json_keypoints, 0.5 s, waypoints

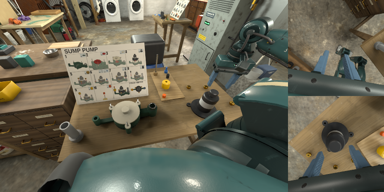R 234 -507 181, 0 1 -100, 68 73 0, 64. L 339 391 265, -1 0 -100, 29 -96 0, 36. Base. Head -31 47. Camera 98 -41 485, 59 -35 -73, -51 -86 0
{"right": {"points": [234.3, -507.9, 301.1, 205.3, -537.4, 180.9, 262.4, -476.1, 181.2]}, "left": {"points": [339.5, 391.5, 384.7, 347.0, 364.5, 264.7, 330.9, 418.3, 264.8]}, "base": [0.0, 0.0, 0.000], "head": [-0.540, 0.817]}

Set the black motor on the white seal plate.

{"right": {"points": [235.2, -510.6, 241.2, 206.3, -541.8, 121.4, 263.5, -480.7, 121.0]}, "left": {"points": [339.8, 391.5, 384.9, 347.2, 364.5, 264.9, 331.1, 418.2, 264.9]}, "base": [0.1, 0.0, 0.000]}
